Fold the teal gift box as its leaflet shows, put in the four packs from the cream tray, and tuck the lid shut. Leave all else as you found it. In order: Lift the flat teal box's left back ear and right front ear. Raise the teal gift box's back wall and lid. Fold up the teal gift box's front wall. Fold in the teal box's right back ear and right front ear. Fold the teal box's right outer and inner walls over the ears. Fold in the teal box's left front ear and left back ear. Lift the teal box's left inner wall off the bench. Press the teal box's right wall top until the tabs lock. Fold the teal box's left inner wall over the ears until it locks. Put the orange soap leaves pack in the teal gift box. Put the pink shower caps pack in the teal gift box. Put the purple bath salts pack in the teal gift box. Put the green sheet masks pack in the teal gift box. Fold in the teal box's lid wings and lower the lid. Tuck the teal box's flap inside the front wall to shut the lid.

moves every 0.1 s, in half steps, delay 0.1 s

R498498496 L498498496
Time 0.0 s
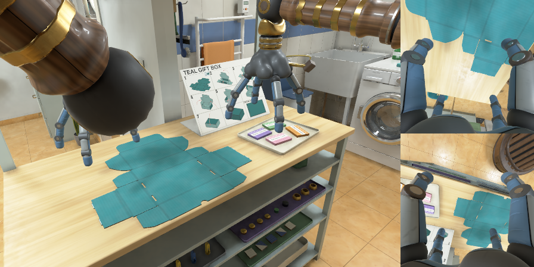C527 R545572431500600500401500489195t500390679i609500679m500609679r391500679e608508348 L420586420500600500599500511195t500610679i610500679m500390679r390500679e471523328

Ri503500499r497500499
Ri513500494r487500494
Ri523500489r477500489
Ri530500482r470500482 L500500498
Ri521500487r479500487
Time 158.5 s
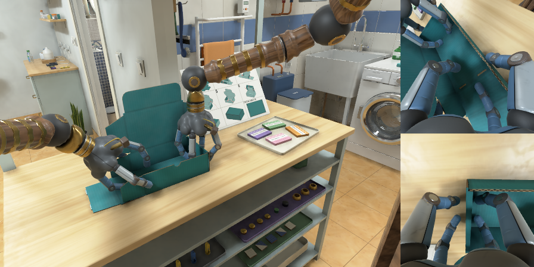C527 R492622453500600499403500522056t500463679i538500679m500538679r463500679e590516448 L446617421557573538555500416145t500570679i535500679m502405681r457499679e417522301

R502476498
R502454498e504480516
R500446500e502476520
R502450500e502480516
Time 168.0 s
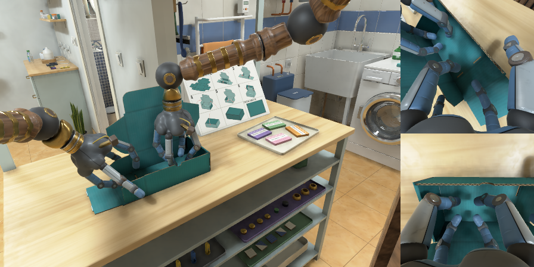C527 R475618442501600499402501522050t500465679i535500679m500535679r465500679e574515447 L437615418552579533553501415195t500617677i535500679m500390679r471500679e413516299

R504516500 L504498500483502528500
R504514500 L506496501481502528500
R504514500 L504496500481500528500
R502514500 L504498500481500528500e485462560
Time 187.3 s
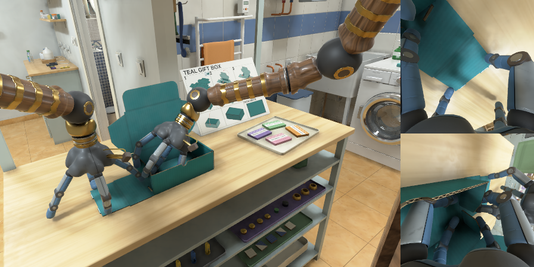C527 R454618425441570459419449530068t500456678i544500679m500544679r455500679e591535427 L420624403500600501558500419114t500567678i631500669m500434678r368500668e402498316

Rr499498501 Lt500490499i493500504r508500505
Lt500491499i493500504m500519497r509500505
Lt500492499i492500504r507500504
L505504495m500518497r505500502
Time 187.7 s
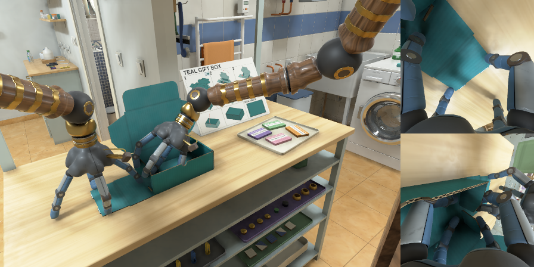C527 R454618425441570459419449530069t500456679i544500679m500545680r456500679e591535427 L420624403500600501558500419114t500567678i623500673m500434678r377500674e402498316

L505500495t500493499i496500502m500517498r504500502
Rm499499499 L505492495r503500501
Ri499500501 L504482498i498500501
Rt500490503r499499500 L504474500
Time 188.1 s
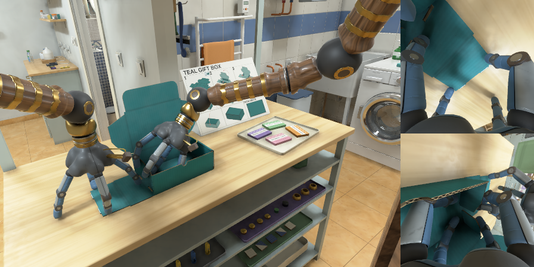C527 R454618425441570459419450530069t500456679i545500679m500544679r456500679e591535427 L420624403500600500559500419114t500567678i617500676m500434679r383500677e402498316

L506470499m500516497
L508464501t500494499e491478507
Ri498499499 L511456505
L515448510t500489498m500521496
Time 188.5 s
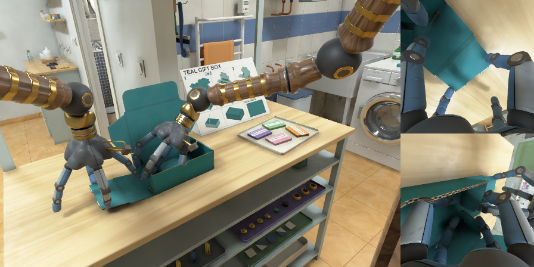C527 R454618425442570458419450530068t500456679i545500680m500544679r456500679e591535427 L421618403500600501559501419114t500568679i616500677m500434679r384500677e400494315

Rr498499500 L522444513t500481497i501500500m500531493r499500500
Rt500491503i498499499 L526444515t500478496m500535491
L530448518i500499500r501500500e495476523
Ri498499499m498500500r499499500 L533450522e498478531
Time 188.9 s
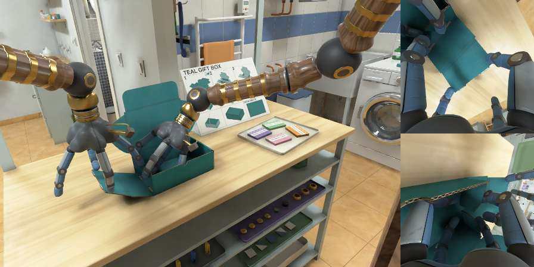C527 R454618425442570458419450530068t500456679i544500679m500544679r456500679e590535427 L426605406500600501558501419114t500568679i617500677m500435679r383500677e398488317

Rt500491502 L533458522t500478495i499500500e499484526
L528470517
Ri499500499m499501500r499499500 L519480510t500480496m500532492
L508492503t500483497m500529493
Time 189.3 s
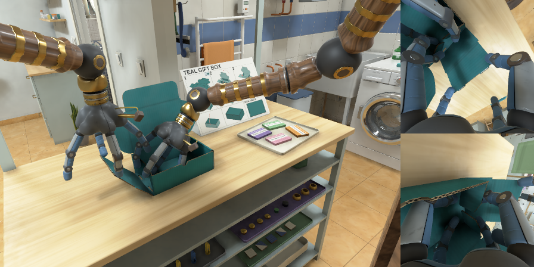C527 R454618425442570458419450530068t500456678i544500679m500544679r456500679e591535427 L431597410500600500558501419113t500568679i616500677m500435679r385500677e397485321

L495506493t500484497m500527494
L482520484t500479496m500533491
Rt500492503 L473532477t500478495m501534490
Rm499500500 L471540475m501535490
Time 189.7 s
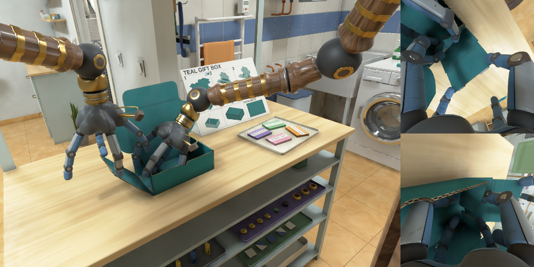C527 R454619425441570458419450530069t500456678i544500678m500545679r456500679e591535427 L429600409500600500558500419114t500568679i616500677m499435679r385500677e397487318

L477536481
L489518489e502504502
Ri499499500
R504506500500500502500
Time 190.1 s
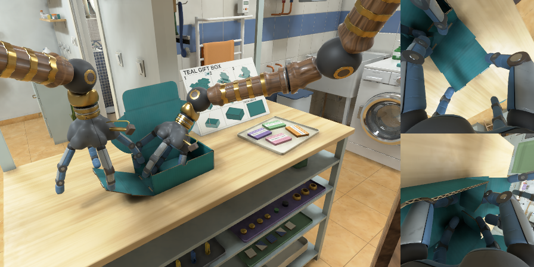C527 R454619425442570458419450530069t500456679i544500678m500545679r456500679e591535427 L425606406500600501559500419114t500568679i616500677m500435679r385500677e398489316

hold
Rt500492502i499499500
Rm499499500
Lt500480496i502500499m500531492r498500499
Lt500493499i513500493m500514498r488500494
Lt500509500i523500487m500490500r478500487
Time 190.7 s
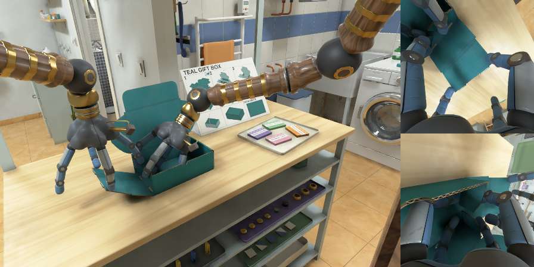C527 R454618425441569458419450530068t500456678i544500679m500544679r456500679e591535427 L425606406500600500559500419114t500568679i616500677m500435679r384500677e398489316

Ri499500500 Lt500516500i526500483m500480500r479500487
Lt500517500i516500488m499477500r485500490
Lt500509500i508500493m500487500r491500493
Rm500499500 Lt500502500m500497500r493500494
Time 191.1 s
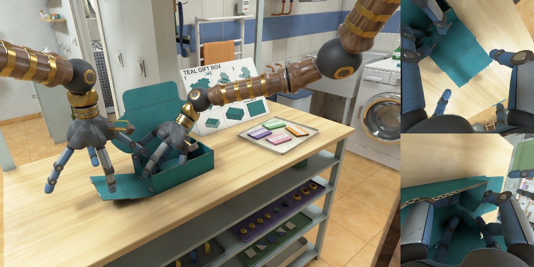C527 R454618425441569458419449530068t500456678i544500679m500544679r456500679e591535427 L425606405500600500558500419149t500584679i643500660m500416679r360500662e398488316

Rr499499501 Li504500496r495500496
hold
hold
Rm499500500r498499501 L497494494i504500496
L486486486
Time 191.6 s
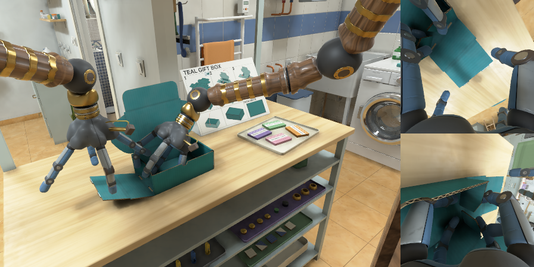C527 R454618425441569458419449530068t500456678i544500679m500544679r456500679e591535427 L425606406500600500558500419150t500585679i643500660m500415679r354500657e398488316

L467482474
L445482460
Rt500493502 L431490448e484478452
L425504443e488484449
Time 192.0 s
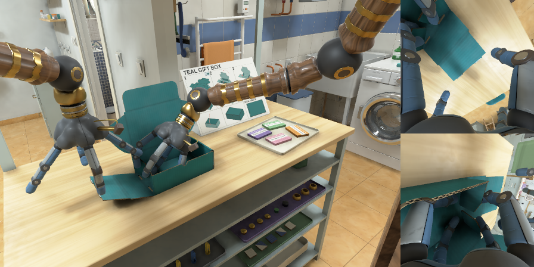C527 R454618425441569458419449530068t500456678i544500679m500544679r456500679e591535427 L417602400500600500558500419150t500585679i643500660m500415679r354500657e395486309

L420514441498500502500e492490455
L420516441497500504500e495494460
Rr498500500 L423514443497500506500e496494466
L425514443495500509500e495490476
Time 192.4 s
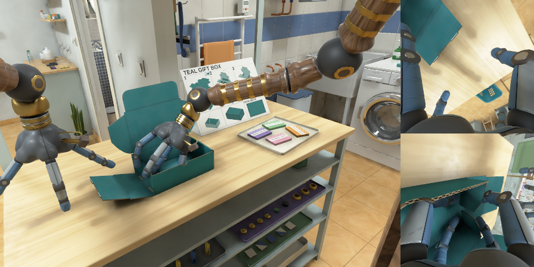C527 R454618425441569458419449530068t500456678i544500679m500544679r456500679e591535427 L399605387499600499558500419150t500585679i643500660m500415679r354500657e393482298

L431524448491498511500e499496492
Ri499499500 L447542458490498513500e505514511
L467546474491500511500e508522519
L487522490e504512516
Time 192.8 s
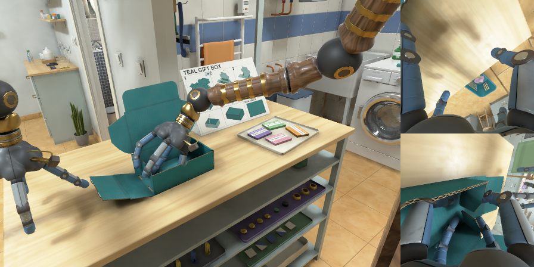C527 R454619425441569458419449530068t500456678i544500679m500544679r456500679e591535427 L384611376492599494559500419150t500585679i643500660m500415679r354500657e393482294

L502504498498500504500
L504498500
hold
L510504503
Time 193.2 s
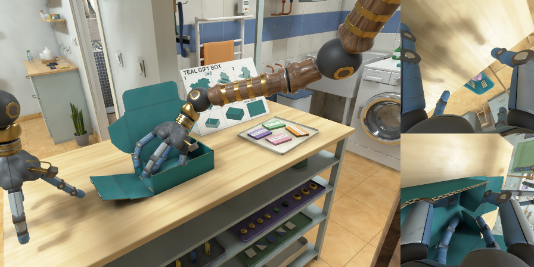C527 R454619425441569458419450530068t500456678i544500679m500544679r456500679e591535427 L381615374489599492559500419150t500585679i643500660m500415679r354500657e393483295

Rm500499499r498499501 L525520509498498502500
L536526516
L537514522
Rt500493503 L535500522504500498500
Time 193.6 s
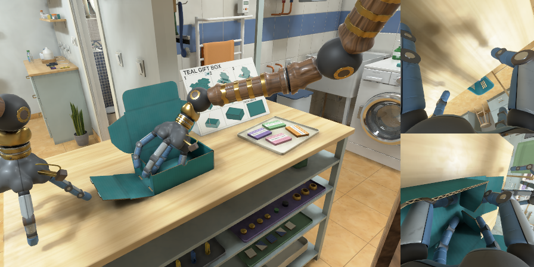C527 R454619425441569458419450530068t500456678i544500679m500544678r456500679e591535427 L386618376488599491559500419150t500585679i643500660m500415679r354500657e394487298

Rr497499501 L535490522509500489500
Rm499500500 L535484522512500484500e501502490
L535482524514500482500e501502488
Ri498499499 L540484527512500482500i503500498e505510487
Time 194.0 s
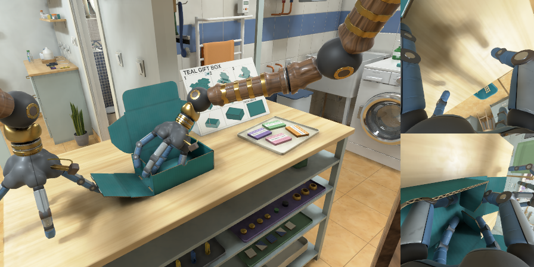C527 R454618425441569458419450530068t500457679i544500679m500544678r456500679e591535427 L393617381495600496559500419150t500585679i643500660m500415679r354500657e395488297

L544490533510500485500i503500497e506514501
Rm499500501 L549494534507500491500
L549498534i504500496
Rt500492502i499499500 L548500532500500500500
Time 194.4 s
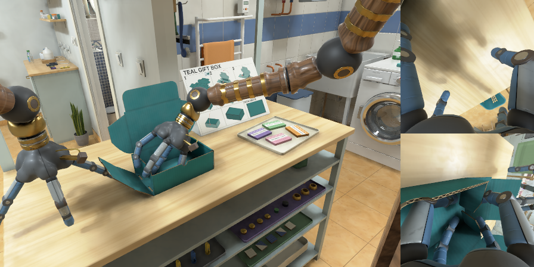C527 R454618425442570458419450530068t500457679i544500679m500544679r456500679e591535427 L402615388505600504559500420150t500585679i644500659m500415679r354500657e396490297

L546502531498500502500
L540502527497500504500e507506541
Ri499500500 L528502519e504502536
L511498507498500502500
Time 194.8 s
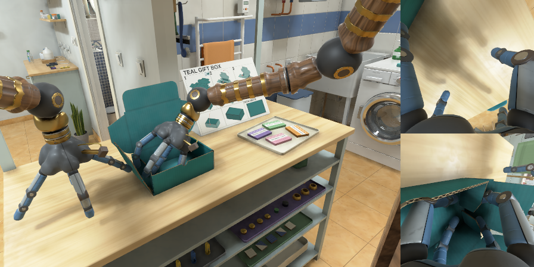C527 R454618425441570458419450530069t500456679i544500679m500545679r456500679e591535427 L412616395504600503560500420150t500585679i646500658m500415679r354500657e397492304

Rm499499499 L493496491498500502500
Rt500493501 L471492473498500504500
Ri499499499 L444488456497500504500i501500500
L427490444497500504500e487478463
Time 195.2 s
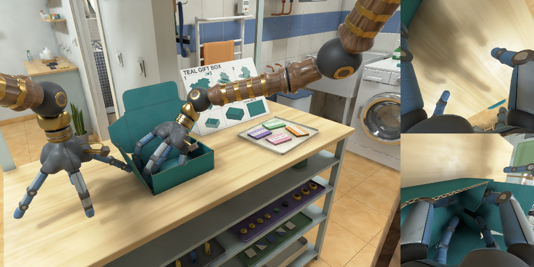C527 R454618425441569458419450530068t500456679i544500679m500544679r456500679e591535427 L410615393502600501560500420150t500585679i646500657m500415679r354500657e397491303

Rt500493502 L420498439e489480459
L435502449e494488466
L467500476i501500499
L495500495i501500499
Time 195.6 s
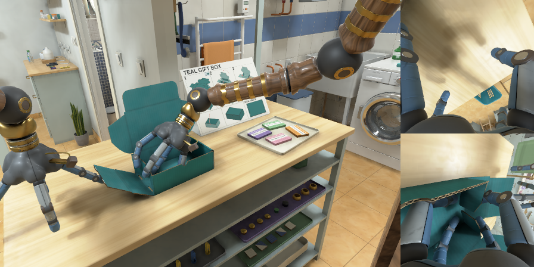C527 R454619425441569459419449530068t500456678i544500678m500544679r456500679e591535427 L393615381500600500559500420150t500585679i645500658m500415679r354500657e394487294

hold
Ri500500501m500500501
Lt500501500i500500499m500499500r502500502
Rt500494503 Lt500507501i493500506m500494501r509500508
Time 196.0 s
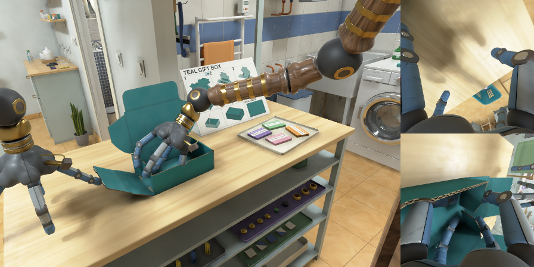C527 R454619425441569459419449530068t500456678i544500679m500544679r456500679e591535427 L393615381500600500559500420150t500585679i645500659m500415679r354500657e394487293

Lt500515501i481500513m500485501r521500515
Ri499499499m499499499 Lt500519501i478500514m500480500r530500518
Lt500515499i476500511m500483498r527500513
Lt500509499
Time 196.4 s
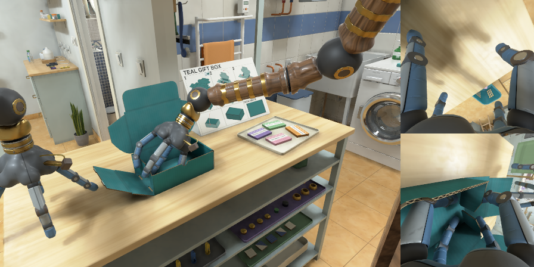C527 R454618425441569458419450530068t500457679i545500679m500545680r456500679e591535427 L393615381500600500559500420181t500600680i624500674m500400680r374500672e394487293

Lt500505498i493500500m500496499
Rt500493502 Lt500502499i499500499r502500501
hold
R502508496505500495500i499499500 L502486498502502500500t500494500i495500500m500506500r506500500
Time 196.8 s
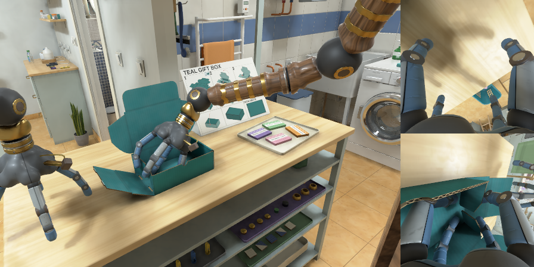C527 R454618425441570458419450530068t500457679i544500679m500544679r456500679e591535427 L393615381500600500560500420195t500610679i610500679m500390679r390500678e394487293

R499508494512498484500 L498460496506508497500t500488500i489500500m500512500r512500500
R497508492517498478500 L498452496509516495500t500488500i488500500m500512500r512500500
R497506492521498473500 L508468501515526490500t500491500i488500500m500512500r512500500
R499506494521498473500 L519486510521534487500t500495500i488500500m500512500r512500500e502500469
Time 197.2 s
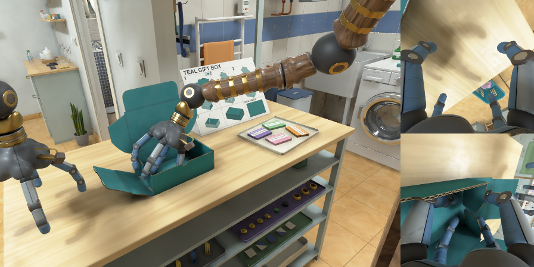C527 R453619424449578463414456526067t500457679i544500679m500544679r455500679e587532431 L392608380502600504554502416177t500598679i599500679m500401679r401500679e393483288

R497504494521498473500 L524494513523536487500t500496500i488500500m500512500r512500500e505508475
R497494494517498478500 L524496513522536485500t500494500i488500500m500512500r512500500
R499478494512498484500e460470523 L524496513522538485500t500492500i488500500m500512500r512500500
R502460496507498491500t500499500r501500499e479472523 L524496511523538487500t500491500i488500500m500512500r512500500
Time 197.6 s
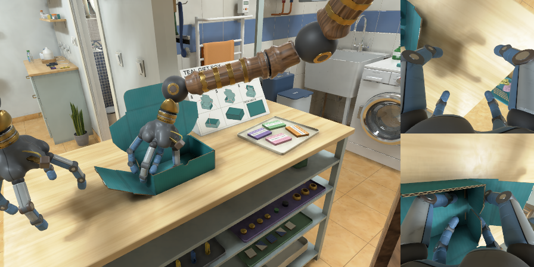C527 R453619424466591475406470520072t500452680i544499679m500544679r454499680e577525437 L397607383515597517530512405155t500591679i584500679m500416679r416500679e394484282

R502448500t500504499i500501500r502501499e492476519 L526498511525536487500t500491500i488500500m500512500r512500500
R502442498t500505498e498480518 L526498513524536485500t500491500i488500500m500512500r512500500
R502442498500500500500 L524496511522538485500t500491500i488500500m500512500r512500500
R502454498m501500500 L519498510519530490500t500491500i488500500m500512500r512500500
